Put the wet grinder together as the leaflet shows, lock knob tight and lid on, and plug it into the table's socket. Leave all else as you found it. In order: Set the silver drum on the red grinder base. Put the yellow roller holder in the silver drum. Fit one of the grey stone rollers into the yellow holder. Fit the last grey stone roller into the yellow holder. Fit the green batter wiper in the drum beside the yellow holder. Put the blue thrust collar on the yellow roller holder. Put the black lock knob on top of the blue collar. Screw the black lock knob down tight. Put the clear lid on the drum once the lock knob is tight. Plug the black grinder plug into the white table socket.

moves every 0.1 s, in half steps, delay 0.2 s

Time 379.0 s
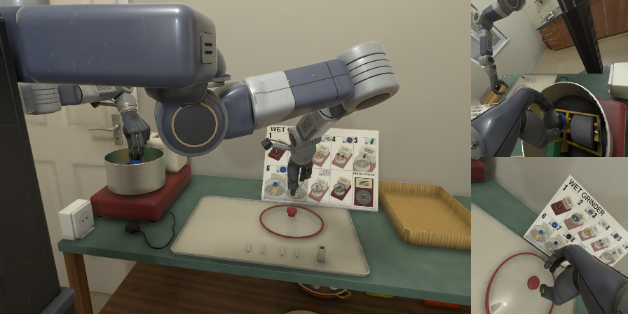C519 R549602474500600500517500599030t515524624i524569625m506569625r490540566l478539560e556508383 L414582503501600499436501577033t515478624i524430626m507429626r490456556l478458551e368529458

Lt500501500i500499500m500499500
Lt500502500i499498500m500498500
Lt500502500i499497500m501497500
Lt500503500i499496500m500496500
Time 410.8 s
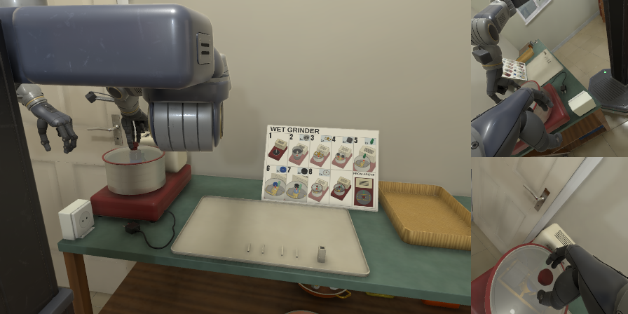C519 R414573503501600502491498600053t515513624i524581625m506580625r490540564l478540556e487512440 L364571477500600500401500517053t515487624i524419626m506419625r490459566l479461560e313534414

Rr500500502
R502494497
R502478497l501500501
R503460492499502502500
R507454473499512504500e506470495
R512460449500520507500l500499501e516464492
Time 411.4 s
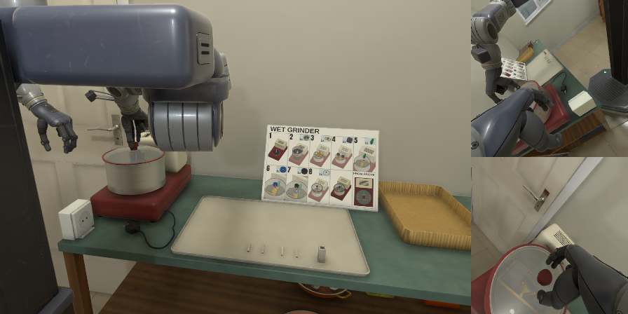C519 R414571503501600502491498600053t515513624i524581625m506580625r490540566l478540559e487511440 L364571477500600500401500517053t515487624i524419626m506419625r490459566l479461560e313534414

R517478424500526507500e524468490
R520496406499530509500e526478491
R521508399500530510500e522486494
R521518399500530510500e515492496
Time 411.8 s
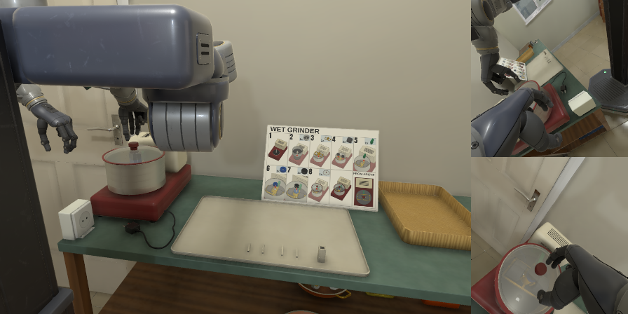C519 R416563493496600502504498600053t515513624i524581625m506581625r490540566l478539560e491504438 L364571477501600500401501517053t515487624i524419626m506419625r490459566l479461560e313534414

R520532404500532510500e506500499
R520550411500532510500e495514504
R514568426501532508500e485532511
R509582443501530508500e474548516 L501498498
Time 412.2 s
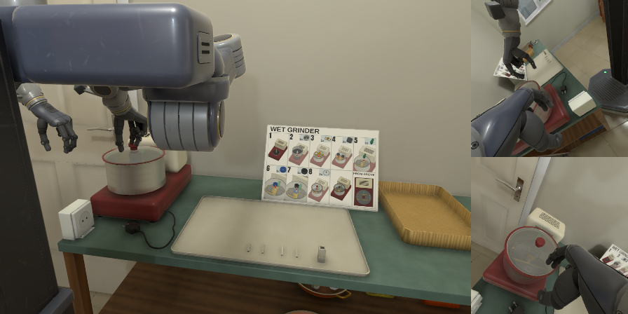C519 R420567472489599504528499596053t515513624i524581625m506581625r490540566l478539560e495501437 L364571477500600500401500517053t515487624i524419626m506419625r490459566l479461560e313534414

R508594461503528510500e470560515
R505600479504526508500e466564513
R504600491502516504500e471562509
R503598495e479560505
